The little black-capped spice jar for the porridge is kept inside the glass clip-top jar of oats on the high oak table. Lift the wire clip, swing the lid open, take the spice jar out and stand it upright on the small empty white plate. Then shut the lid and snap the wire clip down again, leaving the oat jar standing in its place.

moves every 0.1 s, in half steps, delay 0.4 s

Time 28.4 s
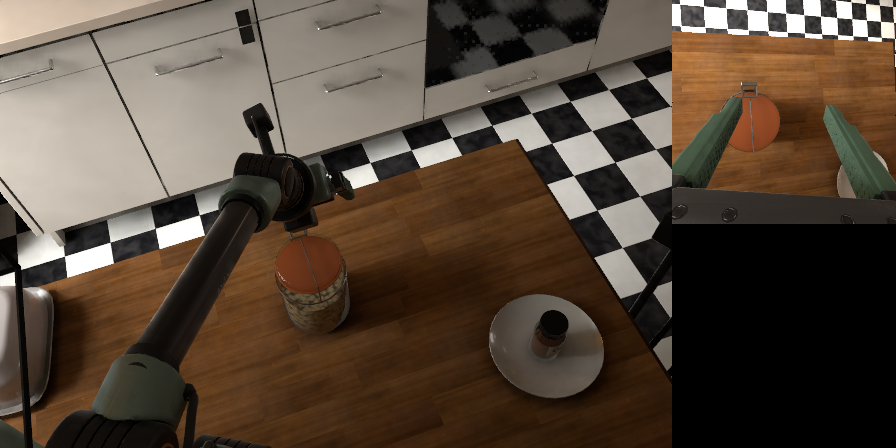C556 R477676373510586549596479517080

hold
hold
hold
hold
hold
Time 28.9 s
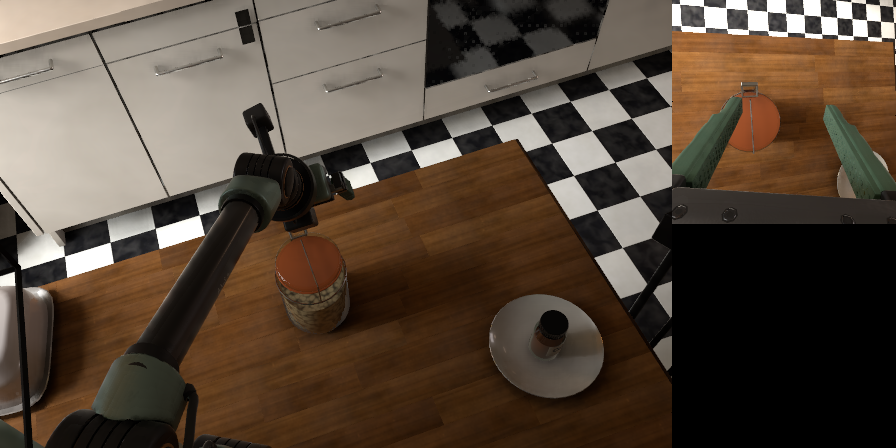C556 R477676373510586549596480517080

hold
hold
hold
hold
hold
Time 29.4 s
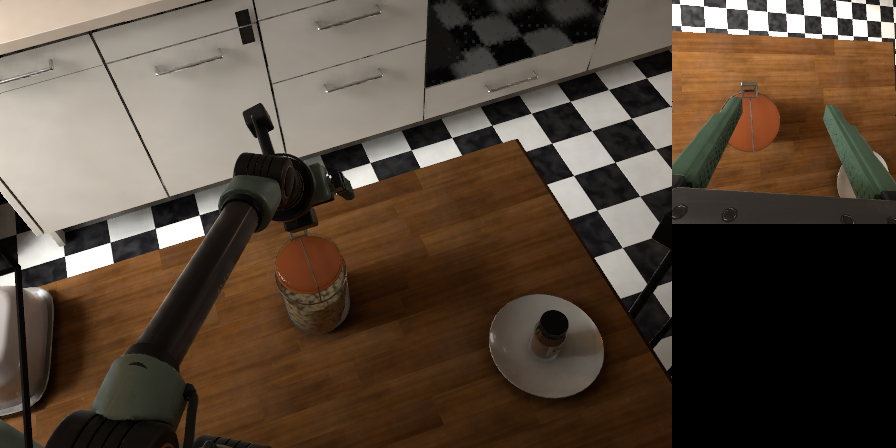C556 R477676373510586549596480517080

done
